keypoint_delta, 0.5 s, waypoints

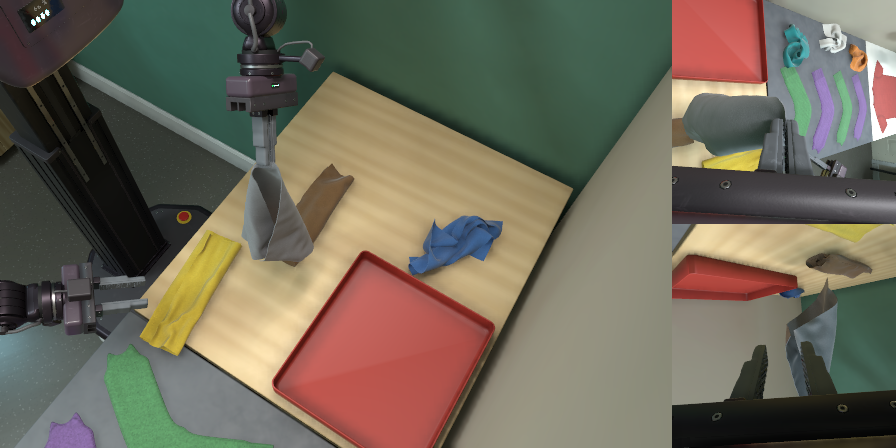R -322 974 397, 92 30 25, -26 0 97, 32. L -92 748 529, 2 72 -69, -56 -57 -60, 2. Base. Camera 1957, 2 88 48, 100 -2 0

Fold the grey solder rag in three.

R510502500501498508498498507 L522500493469501505468496496 B500500500
